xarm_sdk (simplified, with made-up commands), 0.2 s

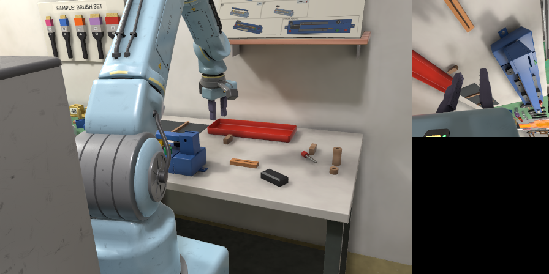R 619 111 144, 4 3 -100, -93 36 -2, 32. Base. Camera -285 -308 454, 84 42 -35, 43 -90 -5
arm.set_servo_cartesian([619.4, 111.0, 144.3, -178.6, 2.7, -111.2])
arm.set_gripper_position(382)
base.move(0.0, 0.0, 0.0)

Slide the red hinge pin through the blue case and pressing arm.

arm.set_servo_cartesian([642.3, 53.5, 144.3, -178.3, 3.8, -117.7])
base.move(0.0, -0.1, 0.0)
